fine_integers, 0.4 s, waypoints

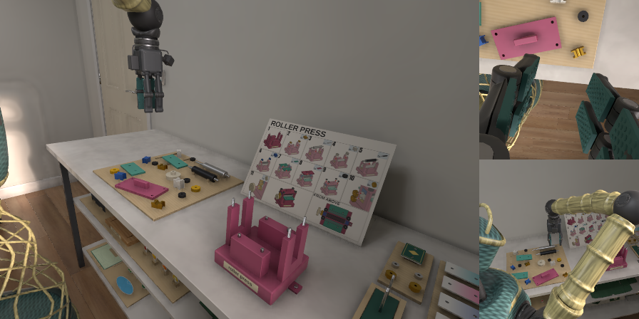R 611 -72 318, 0 0 -100, 34 -94 0, 49. Base. Camera 634 -856 442, 30 89 -35, 95 -29 7
61126,-7213,31833,-30940,-5419,49,4862,0,0,0

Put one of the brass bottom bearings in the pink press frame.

61630,-11164,17925,-29131,-11717,115,4862,16,0,2
